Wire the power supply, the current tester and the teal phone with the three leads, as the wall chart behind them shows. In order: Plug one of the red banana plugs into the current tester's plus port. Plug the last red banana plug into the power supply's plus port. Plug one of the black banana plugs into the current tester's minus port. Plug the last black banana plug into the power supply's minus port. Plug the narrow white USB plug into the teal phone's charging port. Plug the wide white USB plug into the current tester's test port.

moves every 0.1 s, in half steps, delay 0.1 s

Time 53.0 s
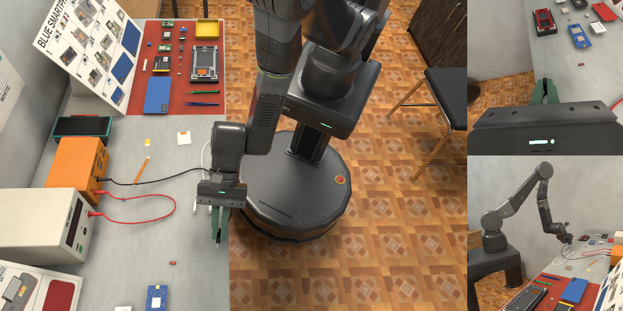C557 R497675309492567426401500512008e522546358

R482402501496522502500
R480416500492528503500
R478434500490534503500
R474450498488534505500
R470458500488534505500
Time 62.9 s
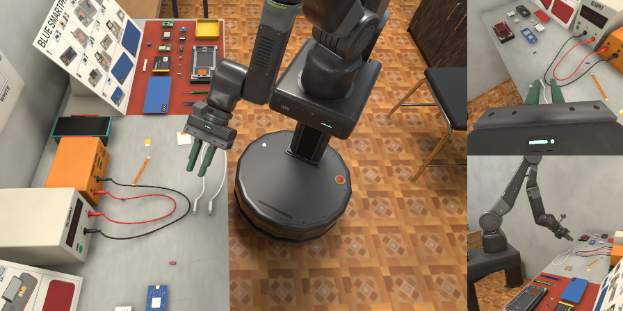C557 R484663343467567433410500544021e520533377

R508528501
R502520498500498500500
hold
hold
R502498502
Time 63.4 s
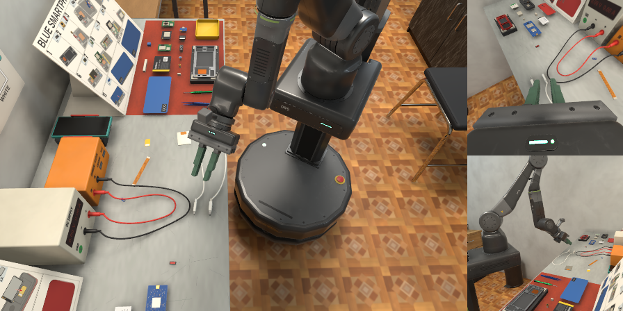C557 R485667343468567433410500543021e516538374

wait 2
R499508492500496500500
R495516482500490500500
R494522478500480500500
R496522480500472500500
R496522478500468500500
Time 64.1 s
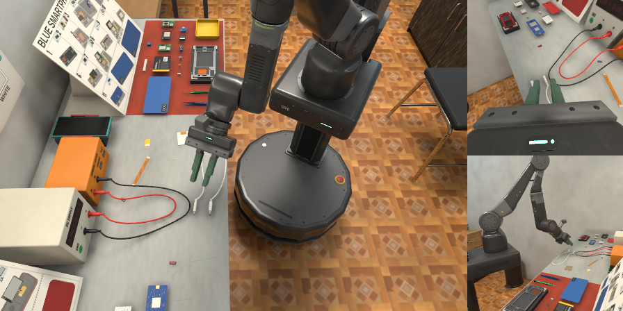C557 R484671340476567430406500533021e510542375

R496522478500468500500
R496522480500470500500
R499522482500474500500
R497528482500484500500
R495530484498492500500
